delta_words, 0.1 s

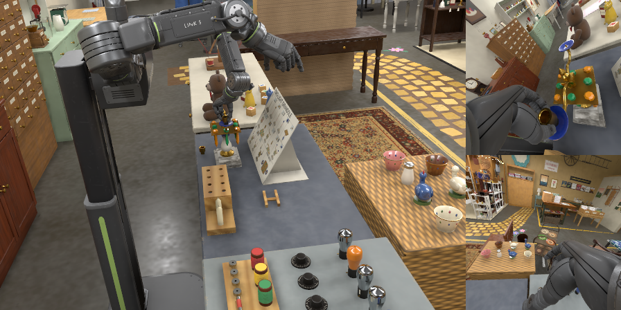R 107 338 1118, 17 87 46, 94 0 -35, 53, tips 12 -5 104, 12 84 105, 5 37 62, -8 34 55, -18 33 50. L -78 704 1683, 0 100 -1, 75 -1 -66, 21, tips 14 -22 104, 21 -57 105, 6 -55 104, -8 -36 47, -18 -35 43. Base. Camera 961, -3 46 89, 100 7 0

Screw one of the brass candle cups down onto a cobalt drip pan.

R right 0 open 1t500500500i499499500m500500499l500501499 L up 1 tipaway 1 cw 23 close 15t501472489i497514495m499512495r500500500l501501500 B500500500
